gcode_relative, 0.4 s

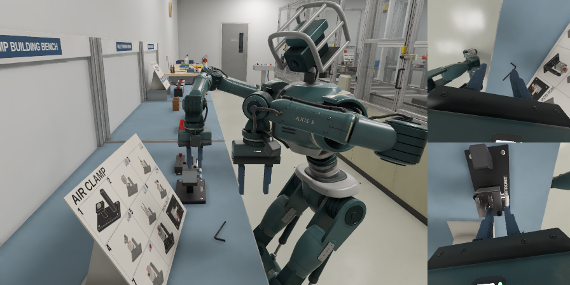R 464 30 129, 0 0 -100, -100 8 0, 24. L 382 358 180, 1 0 -100, 98 -21 1, 50. Base. Camera 661 1001 517, -25 -92 -30, -97 26 0

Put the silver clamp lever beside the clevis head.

T1 G91 G1 X0.1 Y0.0 Z16.4
